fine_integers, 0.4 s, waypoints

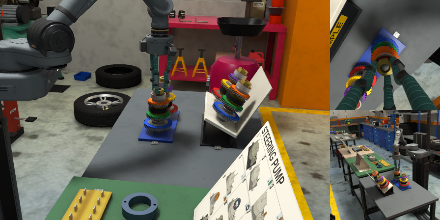R 515 153 152, 0 0 -100, -35 -94 0, 35. Base. Camera 438 -1122 583, 7 92 -38, 100 -7 2
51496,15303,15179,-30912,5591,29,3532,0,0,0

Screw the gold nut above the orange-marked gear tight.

51495,15301,15078,-30476,7614,28,2588,4,4,0
